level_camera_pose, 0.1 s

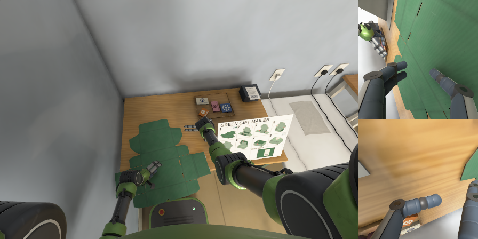R 137 1004 515, -29 89 35, -96 -28 -7, 58, tips 0 27 116, 12 100 131, -12 103 128. L -131 970 247, 53 62 58, -41 78 -46, 46, tips 0 32 146, 12 -31 147, -12 -31 147. Base. Camera 1023, 0 86 51, 100 0 0
R534751379471589535404472493058t500500500i500500500m500500500 L467743312553562558459578454046t500500500i500500500m500500500 B500500500

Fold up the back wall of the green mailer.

Ri500504496 L468747313551562560460579453046
